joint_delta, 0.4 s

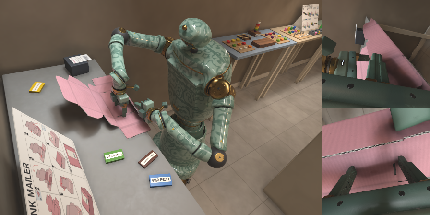R joints 122 15 -110 91 134 -89 98, 523 -36 875, -2 0 -100, 0 100 0, 89. L joints 54 45 -50 126 101 -44 73, 449 9 918, 14 -95 -27, -3 27 -96, 0. Torso joints 195. Base. Camera 845 703 1636, -47 -58 -67, -84 53 13

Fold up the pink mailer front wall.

R493501498498499505500501 L505494496483519491482500 B500500500
